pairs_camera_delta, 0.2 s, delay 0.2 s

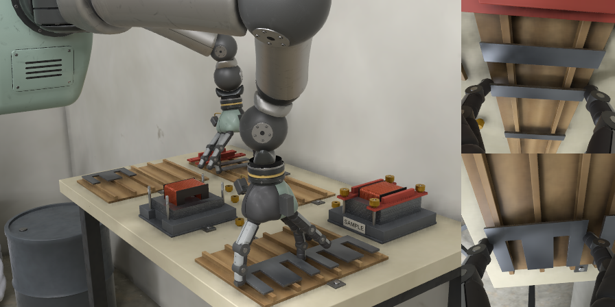R 69 184 996, 8 96 26, 82 -21 53, 113, tips 0 -67 146, 23 103 129, 0 64 148, -23 103 129. L 21 26 1596, 12 99 12, 83 -16 53, 113, tips 0 67 146, 23 -103 129, 0 -63 147, -23 -102 129. Base. Camera 470, -3 -96 -27

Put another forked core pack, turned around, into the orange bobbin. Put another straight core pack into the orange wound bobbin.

R: position x=-16 y=-46 z=+16 rotation rx=-1.5 ry=-21.7 rz=-7.1 grip=-15 thumb thumb_x=+0 thumb_y=+40 thumb_z=+1 index index_x=+0 index_y=+1 index_z=-1 middle middle_x=+0 middle_y=-60 middle_z=-7 ring ring_x=+0 ring_y=+0 ring_z=+0 | L: position x=-14 y=-35 z=-24 grip=-15 thumb thumb_x=+0 thumb_y=-42 thumb_z=+1 index index_x=+0 index_y=+0 index_z=+0 middle middle_x=+0 middle_y=+61 middle_z=-8 ring ring_x=+0 ring_y=+0 ring_z=+0 | base forward=+0 left=+0 turn_left=+0.0
